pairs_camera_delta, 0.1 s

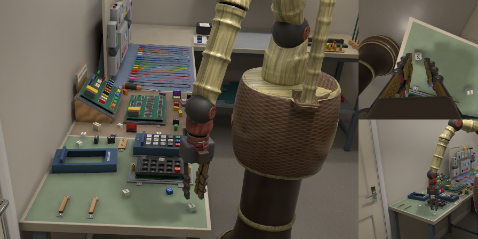R 43 217 1201, -5 89 45, -92 13 -37, 27. Base. Camera 797, 5 -89 -44

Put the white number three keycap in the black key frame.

position x=+0 y=+9 z=+4 rotation rx=-0.4 ry=+0.1 rz=+0.0 | base forward=+0 left=+0 turn_left=+0.0
